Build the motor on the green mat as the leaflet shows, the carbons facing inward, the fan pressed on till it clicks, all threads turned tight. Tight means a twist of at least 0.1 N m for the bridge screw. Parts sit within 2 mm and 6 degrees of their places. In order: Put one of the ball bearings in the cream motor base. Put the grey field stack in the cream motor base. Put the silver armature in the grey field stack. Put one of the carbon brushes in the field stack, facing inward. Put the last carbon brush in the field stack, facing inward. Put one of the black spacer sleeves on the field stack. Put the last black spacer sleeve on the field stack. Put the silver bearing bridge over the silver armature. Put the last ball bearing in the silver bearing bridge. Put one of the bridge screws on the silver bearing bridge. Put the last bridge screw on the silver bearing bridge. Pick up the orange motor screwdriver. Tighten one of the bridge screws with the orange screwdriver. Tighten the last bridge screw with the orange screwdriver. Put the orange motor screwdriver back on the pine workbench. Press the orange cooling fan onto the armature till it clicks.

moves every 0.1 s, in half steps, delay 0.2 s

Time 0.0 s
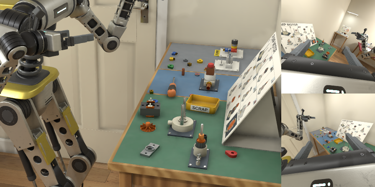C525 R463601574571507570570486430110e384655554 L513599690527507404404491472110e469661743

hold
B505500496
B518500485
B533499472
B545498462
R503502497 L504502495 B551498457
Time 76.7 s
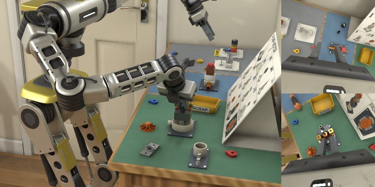C525 R543665585526582551589500455024e461631536 L581644706553584490481500402044e502603763

R500496500
R500490500
R500484500
R500474500
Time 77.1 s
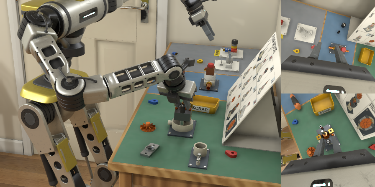C525 R543664585526582551589500455024e461631536 L581644706553584490481500402044e502603763

R500466500500500500521
R500462500
R500462500
R502470501
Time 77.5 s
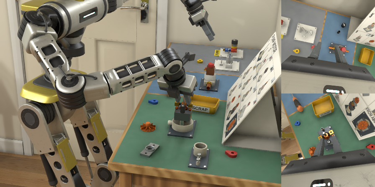C525 R543658585526582551589500455045e462628536 L581644706553584490481500402044e502603763

R502480501
R500490500
hold
hold
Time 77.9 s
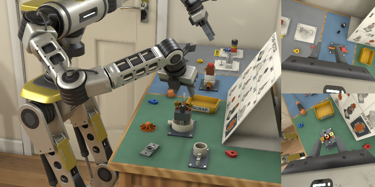C525 R543652585526582551589499455045e463626535 L581644706553584490481500402044e502603763

R491498495500506500500 L513500490500508500504
R480496489500514500500 L526502477500516500509
R474494484500522500500 L538506466500522497500
R471492482499528502500 L548510459500528497504
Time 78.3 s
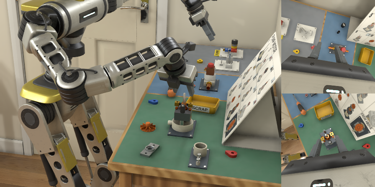C525 R541651584529582550587499450045e460626534 L584644703552584487475500403053e505603762

R471490482499530502500 L551514456498532499500
R471492482500530500500 L551516456498534499504
R470492480500530500500e475496490 L550518458500534497500e544496468
R468492479499532502500e460492483 L547522458500532497500
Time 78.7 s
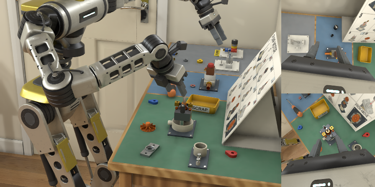C525 R536650581538582543576499434045e450625529 L593647695550583476456500410061e514603756

R468492479500532500500 L546526460500532497500
R468490482500530500500 L541538462498534499500
R470492480500530503500 L536544468498534499500
R470492480500532503500 L530550473498532499500
